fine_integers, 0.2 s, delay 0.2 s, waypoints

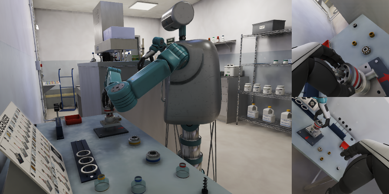R 332 -228 348, 0 0 -100, 70 71 0, 96, tips 15 -12 123, 21 106 124, 4 106 125. L 445 157 145, 1 0 -100, -83 56 0, 50, tips 16 -13 124, 24 -78 126, 7 -78 126. Base. Camera -109 1109 393, 32 -93 -18, -95 -32 -3
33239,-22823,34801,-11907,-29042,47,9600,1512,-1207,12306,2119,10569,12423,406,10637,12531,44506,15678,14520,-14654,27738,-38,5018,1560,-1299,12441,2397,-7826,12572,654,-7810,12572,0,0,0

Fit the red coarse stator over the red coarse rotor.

33145,-22866,34782,-11909,-29033,30,9600,1500,-1198,12308,2123,10560,12426,403,10630,12534,44524,15706,11810,-14658,27714,-49,3575,1639,-3313,12140,2279,-6802,12445,638,-6683,12316,-1,-25,-2
